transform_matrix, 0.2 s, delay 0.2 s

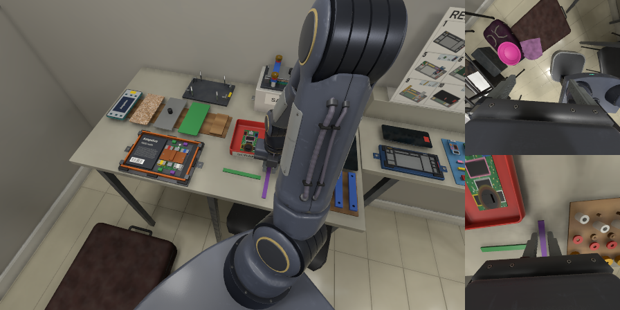R 272 -372 24, 0 0 -100, -77 -64 0, 20. L 276 406 365, 0 0 -100, 0 -100 0, 110. Base. Head -36 56. Camera 29 -42 674, 46 -33 -83, -59 -81 0
right matrix: 0.639 -0.769 0.000 0.272 -0.769 -0.639 0.001 -0.372 -0.001 -0.001 -1.000 0.024; gripper: 0.020
left matrix: 1.000 0.000 -0.002 0.276 0.000 -1.000 -0.001 0.406 -0.002 0.001 -1.000 0.365; gripper: 0.110
base: 0.000 0.000 0.000
head: -0.631 0.970

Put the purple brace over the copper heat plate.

right matrix: 0.638 -0.770 0.001 0.272 -0.770 -0.638 -0.001 -0.372 0.001 0.000 -1.000 0.019
left matrix: 1.000 0.000 -0.001 0.275 0.000 -1.000 -0.001 0.406 -0.001 0.001 -1.000 0.365
